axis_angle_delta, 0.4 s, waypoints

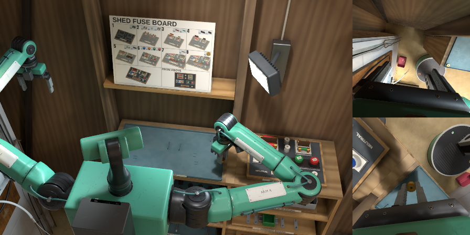R 421 -325 99, 0 0 -100, -82 57 0, 22. L 499 477 342, 0 0 -100, 0 -100 0, 110. Base. Camera -673 -312 1387, 71 12 -69, 15 -99 -2

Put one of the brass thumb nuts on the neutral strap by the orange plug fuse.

right position: 1.2 -16.4 -0.1; rotation: -0.01 0.00 1.00 29.0; gripper: 0.0
left position: 0.0 0.0 0.0; rotation: 0.76 -0.64 0.08 0.1
base: 0.0 0.0 0.0
